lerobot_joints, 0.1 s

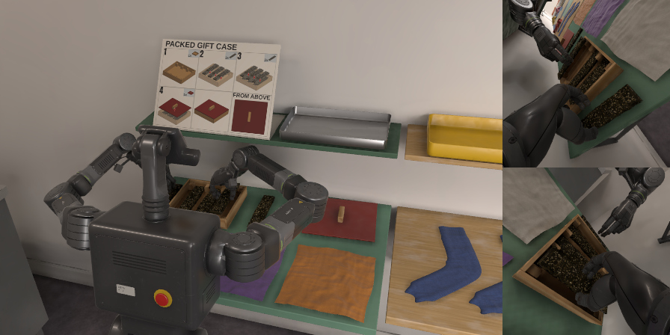R joints 96 20 -80 81 92 -58 -37, 585 37 823, 24 0 -97, 0 100 0, 36, tips 15 21 124, 23 71 125, 6 72 125, -10 42 58, -22 41 52. L joints 77 51 -49 77 101 -82 -75, 591 296 817, 24 0 -97, 0 100 0, 46, tips 16 -16 125, 24 -77 126, 7 -77 126, -10 -40 66, -21 -39 60. Torso joints 152. Base. Camera -766 -547 1788, 82 29 -50, 31 -95 -5
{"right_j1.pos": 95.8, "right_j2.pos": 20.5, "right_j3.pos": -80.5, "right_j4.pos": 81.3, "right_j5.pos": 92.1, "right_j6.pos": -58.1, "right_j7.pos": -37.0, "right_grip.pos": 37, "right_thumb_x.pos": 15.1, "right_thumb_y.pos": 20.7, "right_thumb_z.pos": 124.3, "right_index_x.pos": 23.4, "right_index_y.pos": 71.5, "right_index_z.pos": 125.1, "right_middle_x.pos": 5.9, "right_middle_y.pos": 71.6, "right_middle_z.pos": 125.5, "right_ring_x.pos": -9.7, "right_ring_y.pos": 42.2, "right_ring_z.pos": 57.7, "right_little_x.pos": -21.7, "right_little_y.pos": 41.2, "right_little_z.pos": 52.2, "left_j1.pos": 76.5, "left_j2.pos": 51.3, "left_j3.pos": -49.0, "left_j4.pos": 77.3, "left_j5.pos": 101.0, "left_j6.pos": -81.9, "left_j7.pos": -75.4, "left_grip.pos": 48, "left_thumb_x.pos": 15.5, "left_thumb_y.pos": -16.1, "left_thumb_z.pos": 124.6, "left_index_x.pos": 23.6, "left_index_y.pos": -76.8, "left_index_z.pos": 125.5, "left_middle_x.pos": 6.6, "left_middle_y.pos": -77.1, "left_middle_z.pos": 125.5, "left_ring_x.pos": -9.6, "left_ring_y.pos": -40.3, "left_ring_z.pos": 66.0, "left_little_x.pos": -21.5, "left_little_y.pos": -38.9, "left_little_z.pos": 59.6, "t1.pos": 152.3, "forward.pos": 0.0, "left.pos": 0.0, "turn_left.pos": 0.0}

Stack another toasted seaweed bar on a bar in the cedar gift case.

{"right_j1.pos": 95.6, "right_j2.pos": 19.0, "right_j3.pos": -80.7, "right_j4.pos": 80.7, "right_j5.pos": 91.1, "right_j6.pos": -57.4, "right_j7.pos": -36.2, "right_grip.pos": 22, "right_thumb_x.pos": 16.0, "right_thumb_y.pos": 28.8, "right_thumb_z.pos": 122.8, "right_index_x.pos": 23.8, "right_index_y.pos": 67.7, "right_index_z.pos": 124.7, "right_middle_x.pos": 6.2, "right_middle_y.pos": 67.8, "right_middle_z.pos": 124.6, "right_ring_x.pos": -9.8, "right_ring_y.pos": 41.7, "right_ring_z.pos": 58.3, "right_little_x.pos": -21.2, "right_little_y.pos": 40.7, "right_little_z.pos": 52.3, "left_j1.pos": 75.9, "left_j2.pos": 51.3, "left_j3.pos": -49.0, "left_j4.pos": 77.2, "left_j5.pos": 100.8, "left_j6.pos": -81.5, "left_j7.pos": -75.9, "left_grip.pos": 47, "left_thumb_x.pos": 15.5, "left_thumb_y.pos": -16.4, "left_thumb_z.pos": 124.6, "left_index_x.pos": 23.6, "left_index_y.pos": -76.6, "left_index_z.pos": 125.5, "left_middle_x.pos": 6.6, "left_middle_y.pos": -77.1, "left_middle_z.pos": 125.5, "left_ring_x.pos": -9.6, "left_ring_y.pos": -40.8, "left_ring_z.pos": 65.4, "left_little_x.pos": -21.3, "left_little_y.pos": -39.0, "left_little_z.pos": 59.7, "t1.pos": 152.3, "forward.pos": 0.0, "left.pos": 0.0, "turn_left.pos": 0.0}
